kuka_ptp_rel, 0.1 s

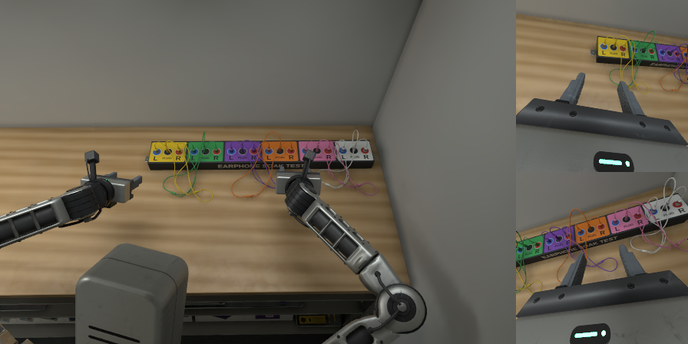R joints 124 56 -117 102 -113 52 57, 598 -282 139, 79 1 -61, 0 -100 -1, 60. L joints 135 45 -121 112 -104 56 67, 542 171 159, 74 -9 -66, -12 -99 0, 60. Torso joints 241. Base. Camera 15 -197 977, 57 2 -82, 4 -100 1

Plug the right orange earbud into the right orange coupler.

R: PTP_REL {A1 1.17, A2 0.44, A3 0.56, A4 0.51, A5 2.32, A6 2.12, A7 -1.47}
